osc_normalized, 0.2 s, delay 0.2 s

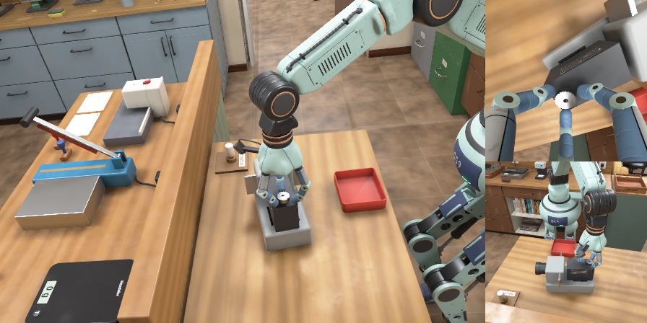R 567 214 954, 0 -1 -100, -83 -56 0, 35, tips 0 -25 146, 22 13 147, -22 12 147. Base. Camera 603 901 1594, 5 -79 -61, -99 4 -13

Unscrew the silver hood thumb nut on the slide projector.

[0.000, 0.000, 0.000, 0.000, 0.000, 0.000, 0.90, 0.000, 0.042, 0.001, -0.032, -0.019, 0.000, 0.034, -0.018, 0.000, 0.000, 0.000, 0.000]
